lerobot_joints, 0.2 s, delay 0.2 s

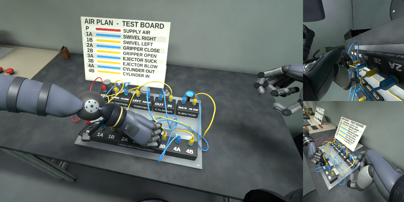R joints 88 125 -70 136 131 -58 9, 295 -325 253, -1 53 -84, 98 16 9, 17, tips 17 25 106, 17 70 107, 6 44 75, -10 40 66, -22 39 60. L joints 105 27 -122 122 -41 14 56, 363 -74 87, 41 -63 -66, 88 46 10, 9, tips 17 -30 106, 18 -64 108, 6 -44 74, -10 -40 66, -22 -39 59. Torso joints 680. Base. Head -12 50. Camera 126 -15 525, 63 -13 -76, -20 -98 0
{"right_j1.pos": 88.3, "right_j2.pos": 124.6, "right_j3.pos": -69.8, "right_j4.pos": 135.8, "right_j5.pos": 131.0, "right_j6.pos": -57.5, "right_j7.pos": 8.5, "right_grip.pos": 18, "right_thumb_x.pos": 17.3, "right_thumb_y.pos": 24.7, "right_thumb_z.pos": 106.3, "right_index_x.pos": 16.9, "right_index_y.pos": 69.9, "right_index_z.pos": 107.4, "right_middle_x.pos": 6.5, "right_middle_y.pos": 44.0, "right_middle_z.pos": 74.5, "right_ring_x.pos": -9.5, "right_ring_y.pos": 39.9, "right_ring_z.pos": 65.6, "right_little_x.pos": -21.6, "right_little_y.pos": 39.5, "right_little_z.pos": 59.6, "left_j1.pos": 104.7, "left_j2.pos": 27.3, "left_j3.pos": -121.9, "left_j4.pos": 121.7, "left_j5.pos": -41.2, "left_j6.pos": 14.1, "left_j7.pos": 55.6, "left_grip.pos": 10, "left_thumb_x.pos": 17.4, "left_thumb_y.pos": -29.5, "left_thumb_z.pos": 106.3, "left_index_x.pos": 17.6, "left_index_y.pos": -64.4, "left_index_z.pos": 107.6, "left_middle_x.pos": 6.2, "left_middle_y.pos": -43.5, "left_middle_z.pos": 74.3, "left_ring_x.pos": -9.6, "left_ring_y.pos": -40.2, "left_ring_z.pos": 66.3, "left_little_x.pos": -21.6, "left_little_y.pos": -39.3, "left_little_z.pos": 59.4, "t1.pos": 680.1, "forward.pos": 0.0, "left.pos": 0.0, "turn_left.pos": 0.0, "pan.pos": -11.6, "tilt.pos": 49.8}

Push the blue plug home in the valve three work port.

{"right_j1.pos": 88.3, "right_j2.pos": 124.6, "right_j3.pos": -69.8, "right_j4.pos": 135.8, "right_j5.pos": 131.0, "right_j6.pos": -57.5, "right_j7.pos": 8.5, "right_grip.pos": 18, "right_thumb_x.pos": 17.2, "right_thumb_y.pos": 24.5, "right_thumb_z.pos": 105.7, "right_index_x.pos": 16.8, "right_index_y.pos": 69.9, "right_index_z.pos": 107.4, "right_middle_x.pos": 6.5, "right_middle_y.pos": 44.0, "right_middle_z.pos": 74.6, "right_ring_x.pos": -9.5, "right_ring_y.pos": 39.8, "right_ring_z.pos": 65.6, "right_little_x.pos": -21.5, "right_little_y.pos": 39.5, "right_little_z.pos": 59.7, "left_j1.pos": 104.3, "left_j2.pos": 27.2, "left_j3.pos": -121.6, "left_j4.pos": 121.1, "left_j5.pos": -41.1, "left_j6.pos": 14.5, "left_j7.pos": 55.4, "left_grip.pos": 6, "left_thumb_x.pos": 17.4, "left_thumb_y.pos": -33.5, "left_thumb_z.pos": 106.3, "left_index_x.pos": 17.6, "left_index_y.pos": -60.4, "left_index_z.pos": 107.6, "left_middle_x.pos": 6.1, "left_middle_y.pos": -43.5, "left_middle_z.pos": 74.4, "left_ring_x.pos": -9.7, "left_ring_y.pos": -40.3, "left_ring_z.pos": 66.4, "left_little_x.pos": -21.4, "left_little_y.pos": -39.4, "left_little_z.pos": 59.8, "t1.pos": 680.1, "forward.pos": 0.1, "left.pos": 0.0, "turn_left.pos": 0.0, "pan.pos": -11.5, "tilt.pos": 49.8}
